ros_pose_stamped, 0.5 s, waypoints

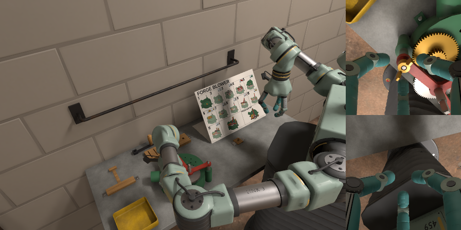R 264 -80 320, 0 0 -100, -93 -37 0, 29, tips 0 -23 146, 20 11 146, -20 11 146. L 515 303 134, -1 0 -100, 83 -56 -1, 45, tips 0 30 146, 26 -15 146, -26 -15 147. Base. Camera 128 724 876, 51 -62 -59, -81 -57 -10
right_pose: {position: {x: 0.2638, y: -0.0797, z: 0.3195}, orientation: {x: -0.828, y: 0.560, z: 0.000, w: 0.001}}
right_gripper: {position: 0.0293}
right_thumb: {thumb_x: 0.0000, thumb_y: -0.0226, thumb_z: 0.1462}
right_index: {index_x: 0.0196, index_y: 0.0109, index_z: 0.1462}
right_middle: {middle_x: -0.0200, middle_y: 0.0111, middle_z: 0.1461}
left_pose: {position: {x: 0.5150, y: 0.3030, z: 0.1341}, orientation: {x: -0.884, y: -0.467, z: 0.003, w: 0.003}}
left_gripper: {position: 0.0446}
left_thumb: {thumb_x: 0.0000, thumb_y: 0.0298, thumb_z: 0.1460}
left_index: {index_x: 0.0264, index_y: -0.0154, index_z: 0.1463}
left_middle: {middle_x: -0.0263, middle_y: -0.0155, middle_z: 0.1466}
base: {forward: 0.0000, left: 0.0000, turn_left: 0.000}

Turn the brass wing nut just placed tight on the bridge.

right_pose: {position: {x: 0.2636, y: -0.0800, z: 0.3195}, orientation: {x: -0.826, y: 0.564, z: -0.002, w: 0.000}}
right_gripper: {position: 0.0291}
right_thumb: {thumb_x: 0.0000, thumb_y: -0.0227, thumb_z: 0.1462}
right_index: {index_x: 0.0199, index_y: 0.0106, index_z: 0.1462}
right_middle: {middle_x: -0.0201, middle_y: 0.0112, middle_z: 0.1461}
left_pose: {position: {x: 0.4710, y: 0.3202, z: 0.1375}, orientation: {x: -0.884, y: -0.467, z: 0.003, w: 0.003}}
left_gripper: {position: 0.0448}
left_thumb: {thumb_x: 0.0000, thumb_y: 0.0299, thumb_z: 0.1460}
left_index: {index_x: 0.0266, index_y: -0.0154, index_z: 0.1463}
left_middle: {middle_x: -0.0264, middle_y: -0.0157, middle_z: 0.1466}
base: {forward: 0.0000, left: -0.0003, turn_left: 0.001}
